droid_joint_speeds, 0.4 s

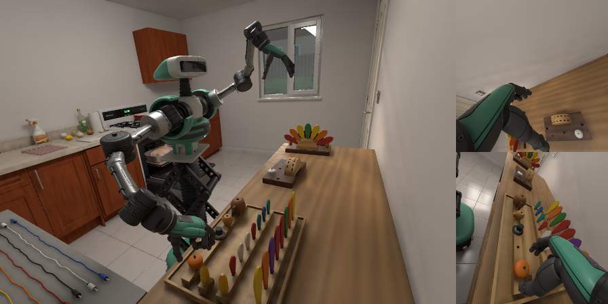R joints 124 105 -126 62 124 -80 -92, 278 -653 964, 1 1 -100, 70 71 1, 67, tips 15 6 125, 23 88 126, 6 87 125, -10 40 66, -22 39 60. L joints 114 3 -57 67 61 -112 54, 490 -40 1393, 0 0 -100, -100 0 0, 96, tips 15 12 123, 21 -106 124, 4 -106 125, -13 -107 122, -28 -104 102. Torso joints 332. Base. Camera 512 -1071 1402, -25 91 -33, 97 23 -8

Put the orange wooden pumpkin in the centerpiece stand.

[0.01, -0.02, -0.23, -0.03, 0.13, 0.18, -0.11, 0.44, 0.000, 0.010, 0.000, 0.000, -0.013, 0.000, 0.002, -0.017, 0.000, 0.000, 0.000, 0.000, 0.000, 0.000, 0.000, 0.00, 0.00, 0.00, 0.00, 0.00, 0.00, 0.00, 0.00, 0.000, 0.000, 0.000, 0.000, 0.000, 0.000, 0.000, 0.000, 0.000, 0.000, 0.000, 0.000, 0.000, 0.000, 0.000, 0.000, 0.000, 0.000, 0.000]
